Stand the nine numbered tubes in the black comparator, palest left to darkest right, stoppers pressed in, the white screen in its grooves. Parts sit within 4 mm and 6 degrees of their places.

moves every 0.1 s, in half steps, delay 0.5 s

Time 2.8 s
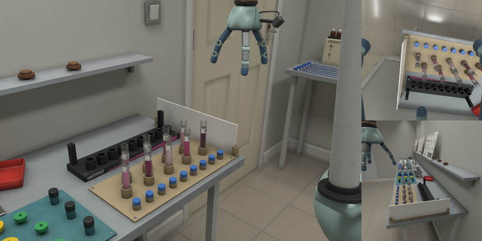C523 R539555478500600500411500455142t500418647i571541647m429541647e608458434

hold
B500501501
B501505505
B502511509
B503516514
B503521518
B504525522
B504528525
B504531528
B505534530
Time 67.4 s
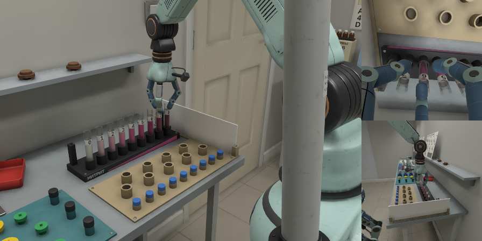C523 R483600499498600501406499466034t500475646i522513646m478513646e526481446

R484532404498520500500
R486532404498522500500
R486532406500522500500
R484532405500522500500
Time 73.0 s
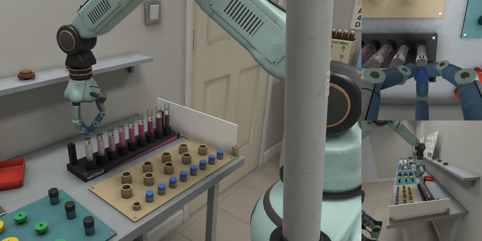C523 R432601467499600501404499471014t500486644i513506645m487508645e500494434

hold
hold
hold
R500506500t500512494i484491490m516490490
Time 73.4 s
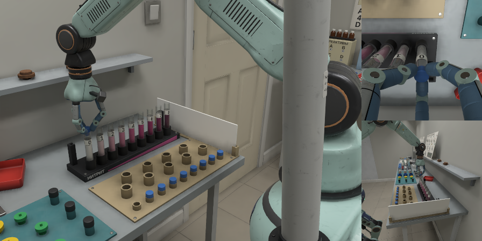C523 R432600467500600500404500471014t500485645i513506645m487508645e501494434

R500512500t500499500i499500500m501500500
R500510502t500498500i502501500m498501500
Rt500497500i503502500m497502500
R500500500t500494500i506504500m494503500
R500494498t500492501i507505501m494503501
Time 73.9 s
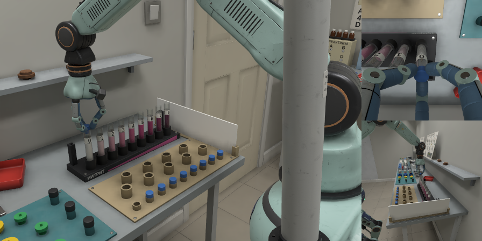C523 R432599467499600500404500471014t500485645i513506645m487508645e501493434

R500480498t500495501i505504501
R505468497
R525478481500506500500
R550494465500514500500
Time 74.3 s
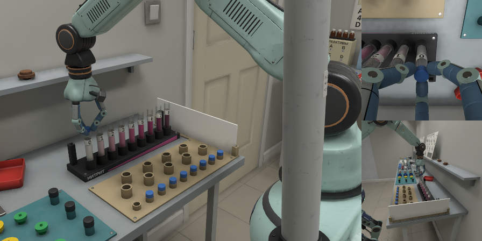C523 R432601467499600500404500471021t500482645i516508646m484510646e501494434

R567512453500520500500
R575524446498522500500
R574540448498524500500
R570550449500524500500
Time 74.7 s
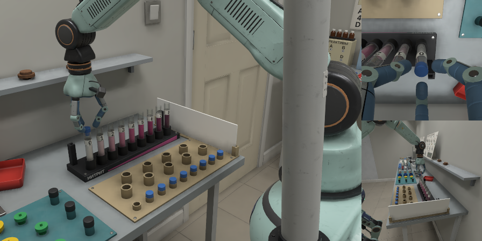C523 R433596466499600500404499472033t500475646i522512646m479512647e504490432

R568556451500522498500
R568556451499522498500
R567556453498522500500
R567556453500522500500
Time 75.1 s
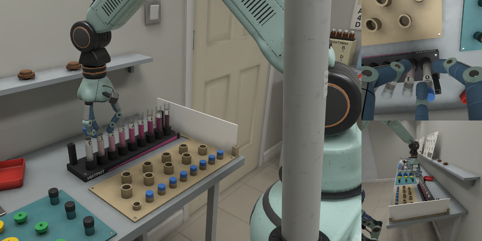C523 R448600456499600500401499487034t500475646i522512646m479512647e511481428

R565554454500522500500
R560550457498520500500
R545538468498516500500
R529524480500510500500
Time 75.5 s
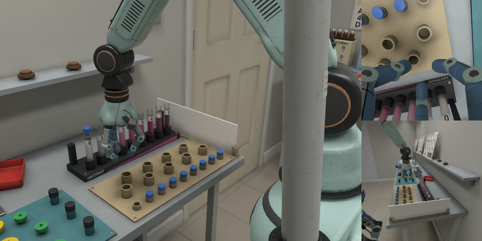C523 R463612445499600500400499504034t500475646i522512646m479512647e513479426

R513512491
hold
R500500500
hold
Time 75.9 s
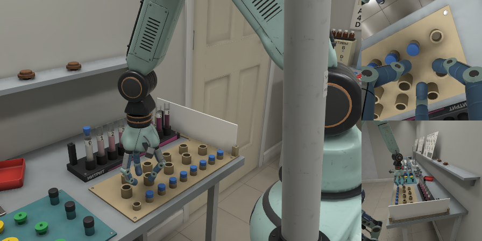C523 R476623435499600500402499520034t500475646i522512646m479512647e511480425

R500502500t500504500i496498500m504497500
R500514500
R498526500t500504500i496498500m505497500
R498526500t500504500i496498500m505498500
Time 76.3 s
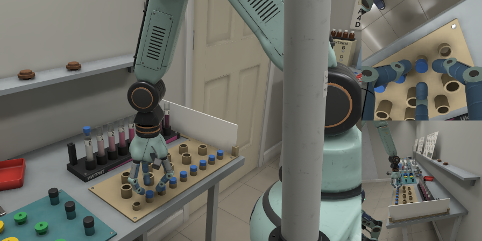C523 R479625433499600500403499523034t500475646i522512646m479512647e510481425

R498518500t500504500i496498500m505498500
R500508500t500504500i496498500m505497500
Rt500499500i496497500m501499500
Ri496497500
Rt500503499i497498498m505497497
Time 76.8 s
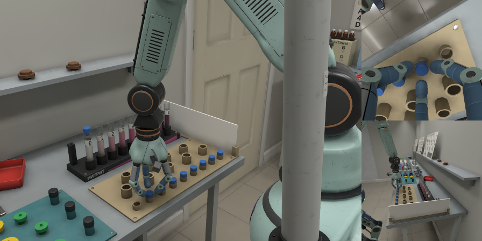C523 R479629433499600500403499523024t500480646i518510647m483509647e507484426

R500494500t500508497i493496495m510494495
R500484500t500508497i492496495m511494495
R495466503
R487450511500496500500
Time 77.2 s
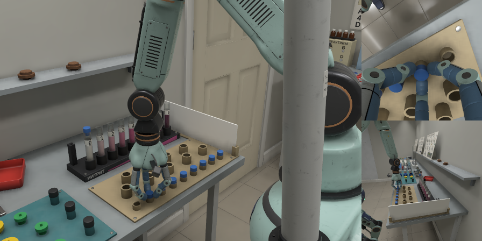C523 R479631433499600500403499522019t500482647i514508647m486508647e506485426

R465444526500488500500m509494495
R444444544500482500500
R433442556500478500500
R432442560500474498500
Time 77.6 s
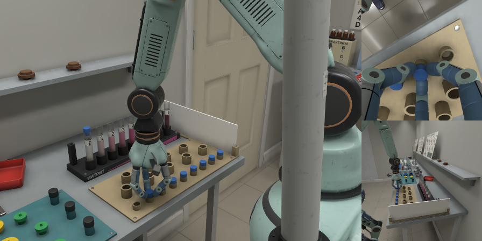C523 R479628433499600500403499523016t500483646i513507646m487508647e509482425

R435438564500474500500
R442438570500474500500
R445438573500474500500
R443444574502476500500t500508497i491496496m510494495
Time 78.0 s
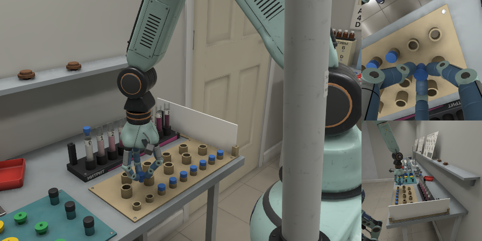C523 R470616441499600500401499513016t500483646i514507646m487508647e514478425

R436458575502476500500t500507497i492496496m509494495
R435476573500476500500t500508497i491496496m510494495
R447490557500482502500t500509496i490495495m512493494
R464500537501488502500t500510496i488494494m513492493
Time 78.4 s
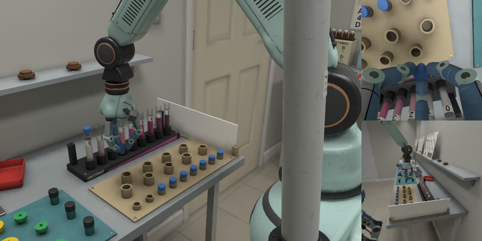C523 R456602455500600499400500493016t500483646i514507646m487508647e514480429

R482502516t500508497i490495496m511493494
R495500503502498500500t500506497i492496496m509494495
R500500500
Rt500507497
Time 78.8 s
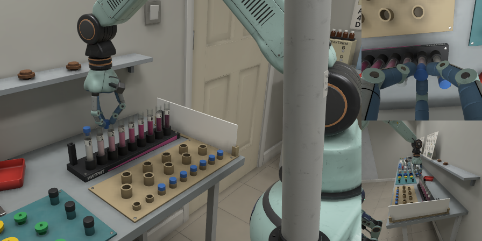C523 R443594471500600499403500475016t500483646i513508646m487508647e508487435

R500502500t500509496i490495495m511493494
R498508500t500515493i483491490m519488488
R498516500t500519490i478488486m523486484
R498520500
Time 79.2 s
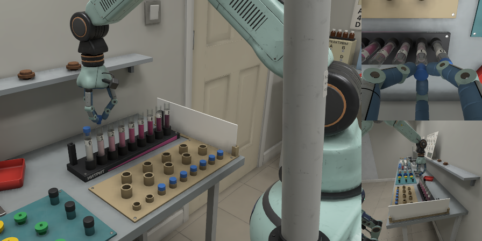C523 R440594474499600500404499471016t500483646i514508646m487508647e506489436

R500522500
R502528500m523485484
R500534500
R500530500
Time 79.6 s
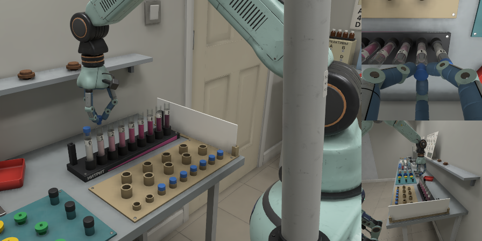C523 R439596474499600500404499471015t500484646i513507646m488508647e506490436

R500532498t500520489i475486482m526484481
R500520500t500522487i473484479m528482478
R500506500t500524486i470483477m530481475
R500494500
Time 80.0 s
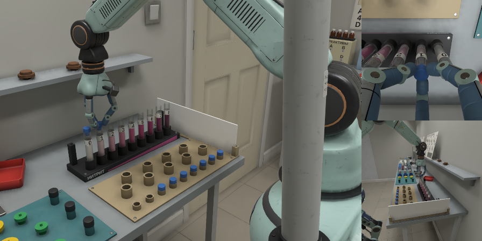C523 R439600475499600500404499471014t500484646i513507646m488508646e504492437

R500486498
R500484498t500522487i473484479m528482478
Rt500517491i478488485m522486484
hold
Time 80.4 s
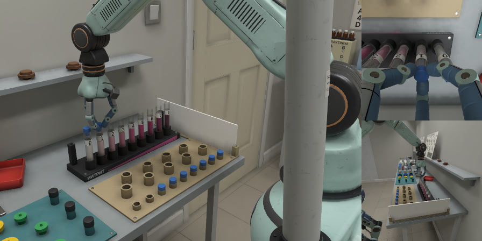C523 R439601475499600501404499471014t500485645i513507645m489508646e504492437

hold
R500508500t500509496i488493494m512492493
R500514500t500501500i500499500m501500500
Rt500498500i502501500m499501500
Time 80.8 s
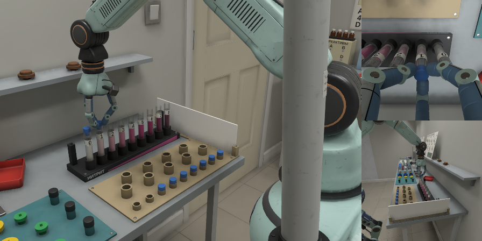C523 R439599474499600500404499471014t500484645i513507645m489508646e505491437

Rt500496499i503502499m497502499
R502498500t500493500i506504500m492504500
R500494500t500493500i506504500m491504500
R500480500t500496501m494502501
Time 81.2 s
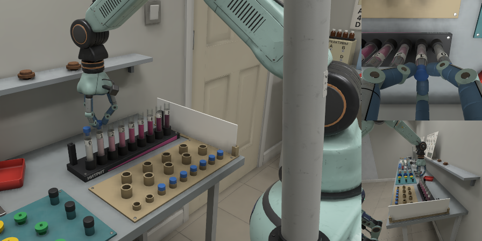C523 R439600474499600500404499471015t500483646i514507646m488508646e505492437

R505470497
R527478482500508500500
R550496465500514500500i500500501
R567514453500520500500
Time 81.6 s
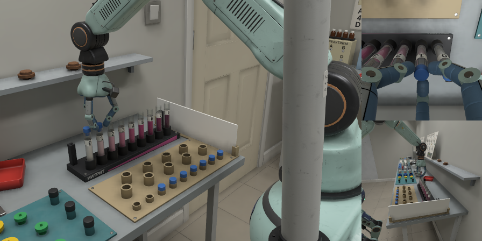C523 R439600475499600500404499471027t500477646i518510646m483512646e505492437

R576526449498522500500
R576540449499522498500
R572550452499524498500
R567556453500524500500
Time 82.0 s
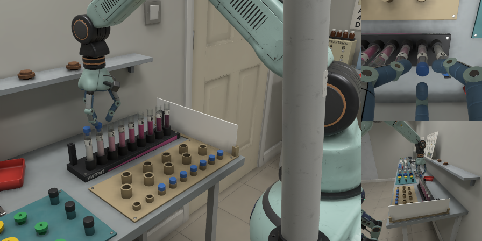C523 R443596472499600500403499475034t500475647i522512646m479513647e509485434

R567556453500522500500
R569556453498522500500
R569556453498522500500
R564554456500522498500
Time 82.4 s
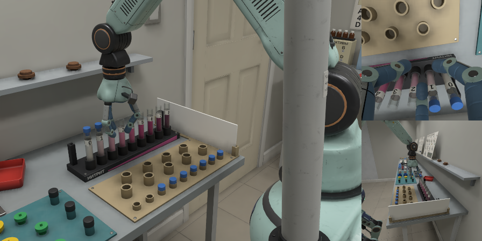C523 R459603461499600500400499491034t500475647i522512647m479513647e515479430

R560550457500520498500
R545538468500516500500
R529524480500510500500
R515512491
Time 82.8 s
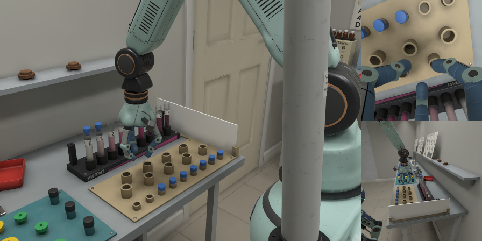C523 R474615450499600500400499508034t500475647i522512647m479513647e516478429

hold
hold
hold
R498514501t500505500i495497500m505497500
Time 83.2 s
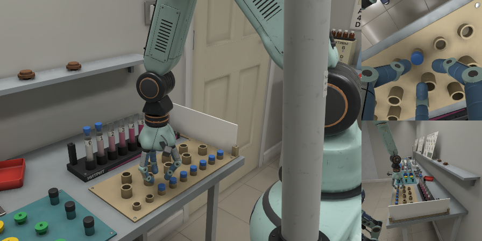C523 R485624442499600500402499522034t500475647i522512647m479513647e514480430

R498528501
R498526500t500505500i495497500m505497500
R498518500t500505500i494497500m505497500
R500510500t500505500i495497500m505497500
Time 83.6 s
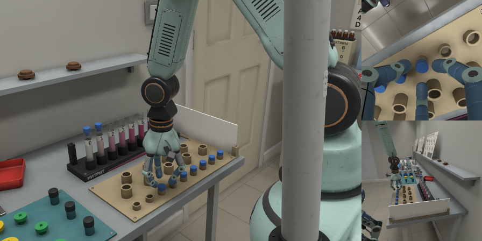C523 R487625441500600500403499523034t500475647i522512647m479513647e514480430

Rt500505500i494497500m505497500
Rt500502499i496498498m503498498
R500500500t500505497i492495495m508495495
R500494500t500509495i488493492m512492492
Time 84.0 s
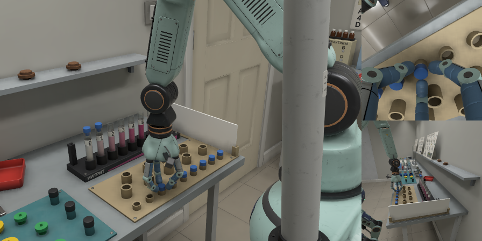C523 R486631441500600500403500523021t500481647i516509647m484510647e510484432

R500484500t500510495i487493492m513492493
R495466503
R485450511498496500500
R465444526498488500500i488493494
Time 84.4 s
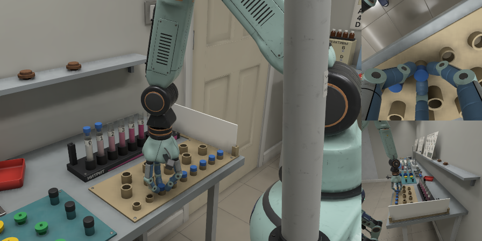C523 R486631442500600500403499523017t500483647i513507647m486508647e510484432

R444444542500482500500
R432442551500476500500
R428440557500474500500
R433438562500476500500
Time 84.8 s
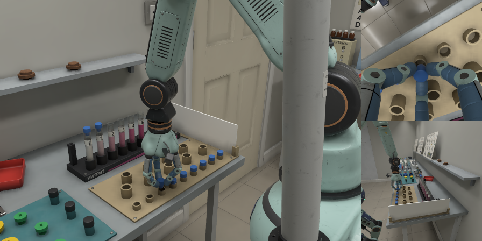C523 R485624443500600500402500521016t500484646i513507646m486508646e514480430

R440438570502476500500
R443438573502474500500
R443444574500474500500
R436458575500474500500
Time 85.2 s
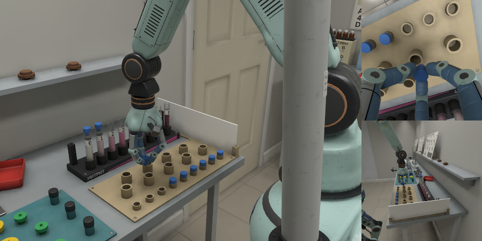C523 R471611453500600499400500505016t500484646i513507647m486508646e517477429

R435476571501476502500
R447490557501482502500
R465500535502488500500
R482502516
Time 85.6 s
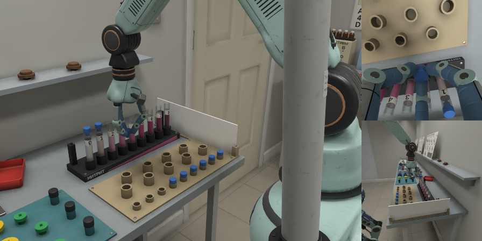C523 R458597469500600499401500485016t500484646i513507647m486508646e516480433

hold
hold
hold
R498510500t500516492i480489487m520488488
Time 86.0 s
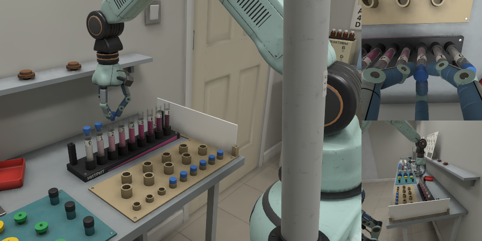C523 R447594481500600500404500472016t500484646i513507647m486508646e510488439

R499520498t500524486i471483477m529483478
R499524498t500525485i469482475m530482476
R500524500m530482476
R500528500t500525485
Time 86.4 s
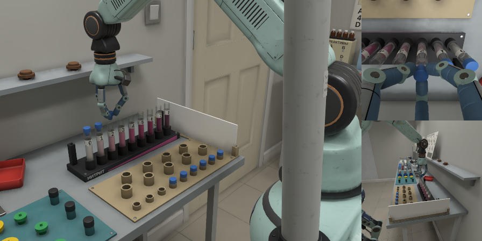C523 R446594482499600500404500471016t500484646i513507647m486508646e510488439

R500532500
R500530500
R500534498
R500522500
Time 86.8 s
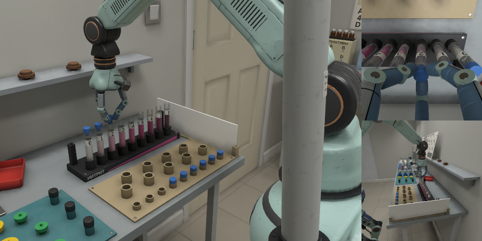C523 R446599482499600500404500471014t500484646i512507646m487508646e508490440

R500508500
R500496500
R500486498
R500486500
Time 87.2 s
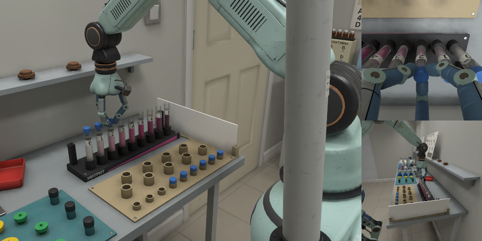C523 R446601482499600501404499471014t500485645i512507646m487508645e507491440

hold
hold
hold
R500506498t500513494i483490490m517490490
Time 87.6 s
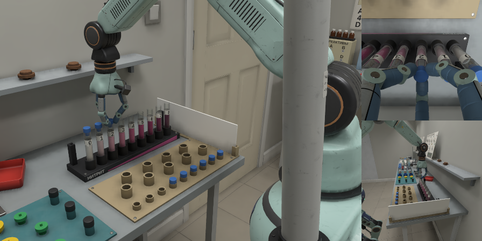C523 R446600482499600500404500471014t500485646i512507646m487508646e508490440

R500512498t500499500i499500500m501500500
R500510500t500498500i502501500m498501500
Rt500497500i503502500m497502500
R500500500t500493500i508505500m493504500
R500494500t500492500i508505500m493504500
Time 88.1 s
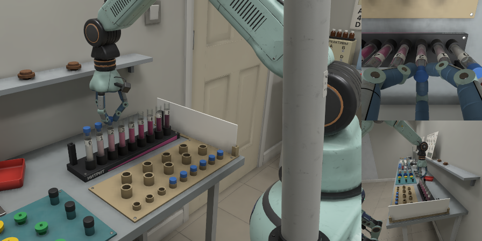C523 R446599482499600500404499471014t500484646i512507646m487508646e508490440

R500480500t500496500i505503500m495502500
R505468497
R527476482498506500500
R552494465498514500500
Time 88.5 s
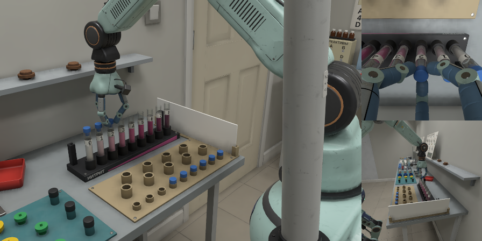C523 R446601482499600500404499471021t500481646i516508647m484510646e508491440

R569512455500520500500
R578526451500524500500
R576540451500524498500
R572550452500522498500
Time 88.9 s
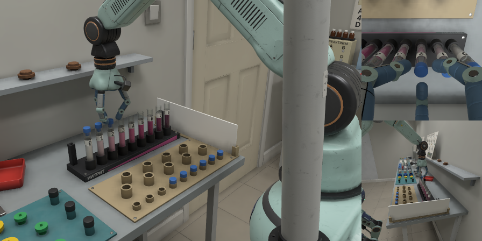C523 R447596481499600500404499472034t500475646i522512647m479513646e510487438

R569554453498522500500
R569556455498522500500
R571556456500522500500
R569556455500522500500
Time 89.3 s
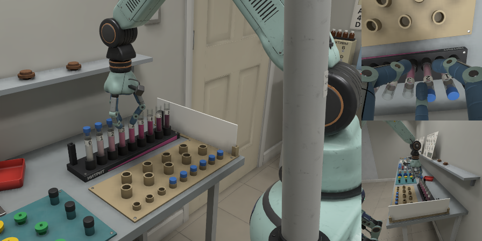C523 R462600471499600500401499487034t500475646i522512647m479512646e518479434

R566554457498522500500
R564552458499522498500
R546536470500516498500
R529524480500508500500
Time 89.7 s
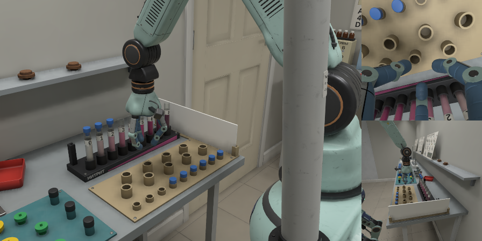C523 R477612461499600500400499504034t500475646i522512647m479512646e520477433

R513512491500504500500
hold
R500500500
hold
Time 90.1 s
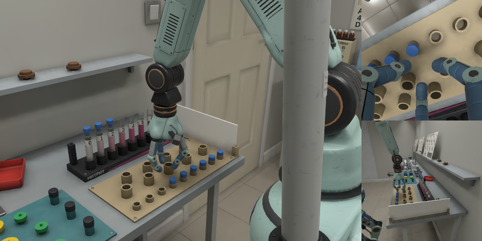C523 R491623451500600500402500520034t500475646i522512647m479512646e518479434

R500502500t500504500i495498500m504498500
R498514500
R498526501t500504500i495498500m504498500
R498526501t500504500i495497500m504498500
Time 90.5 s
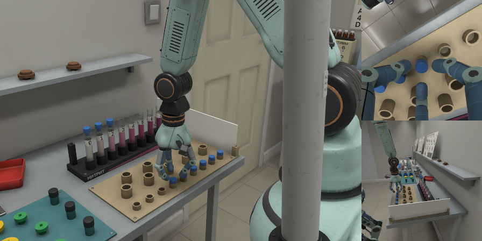C523 R494625450500600500403500523034t500475646i522512647m479512646e518479435

R500518500t500504500i496497500m504498500
Rt500504500i495497500m504497500
R500502500t500504500i495497500m504497500
Rt500501499i497498498m503498498
Rt500505497i492495495m507496495
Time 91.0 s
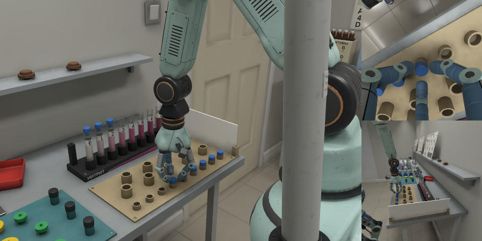C523 R494629450500600500403500523024t500480646i517510647m482510646e514483437

R500496500t500509495i488493492m512493493
R500484500
R495466503500498500500
R487450509500496500500i489494494
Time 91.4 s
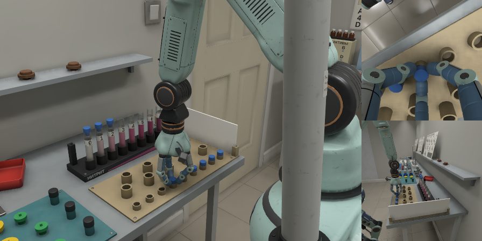C523 R494631450500600500403500523018t500483647i514508648m485509647e514483437

R465444526500488500500
R441444541500480500500
R428442550500478500500
R428440557500476500500
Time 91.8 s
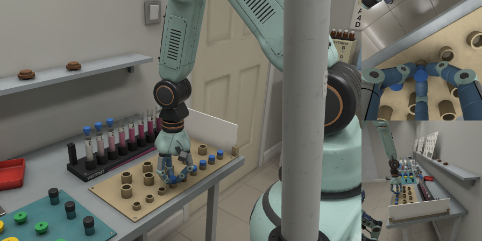C523 R494628450500600500403500523016t500483646i513507646m486508646e516481435

R433438562500474500500
R438438567500474500500
R442440570500476500500
R441444572500476500500
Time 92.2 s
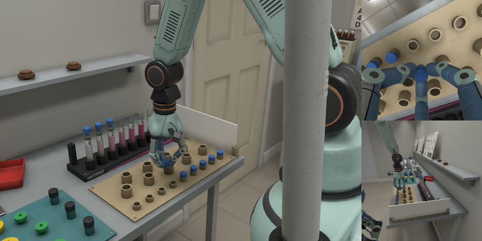C523 R484616456499600500401499512016t500483646i513507646m486508646e520477432

R437458573502474500500
R435476571501476502500
R445490555500482502500
R462500536500488500500
